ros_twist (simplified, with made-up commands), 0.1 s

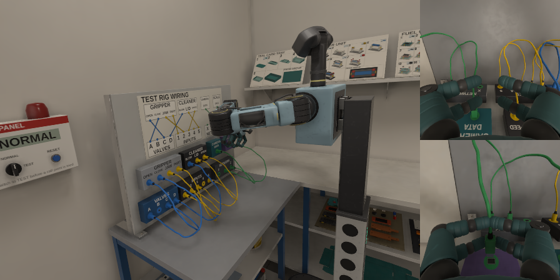R 510 -80 213, 0 0 -100, -2 100 0, 0, tips 19 -5 106, 19 5 106, -19 13 107, -19 -12 107. L 438 106 273, 0 0 -100, 0 100 0, 22, tips 19 19 109, 19 -19 109, -19 -19 109, -19 20 109. Base. Camera -190 1090 602, 60 -76 -23, -79 -60 -8

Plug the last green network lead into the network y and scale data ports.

right_twist: {linear: {x: 0.031, y: 0.005, z: -0.001}, angular: {x: 0.00, y: 0.00, z: 0.00}}
right_gripper: {position: 0.000}
right_thumb: {thumb_x: 0.000, thumb_y: 0.000, thumb_z: 0.000}
right_index: {index_x: 0.000, index_y: 0.000, index_z: 0.000}
right_middle: {middle_x: 0.000, middle_y: 0.000, middle_z: 0.000}
right_ring: {ring_x: 0.000, ring_y: 0.000, ring_z: 0.000}
left_twist: {linear: {x: 0.000, y: 0.000, z: 0.000}, angular: {x: 0.00, y: 0.00, z: 0.00}}
left_gripper: {position: 0.022}
left_thumb: {thumb_x: 0.000, thumb_y: 0.000, thumb_z: 0.000}
left_index: {index_x: 0.000, index_y: 0.000, index_z: 0.000}
left_middle: {middle_x: 0.000, middle_y: 0.000, middle_z: 0.000}
left_ring: {ring_x: 0.000, ring_y: 0.000, ring_z: 0.000}
cmd_vel: {linear: {x: 0.000, y: 0.000}, angular: {z: 0.00}}
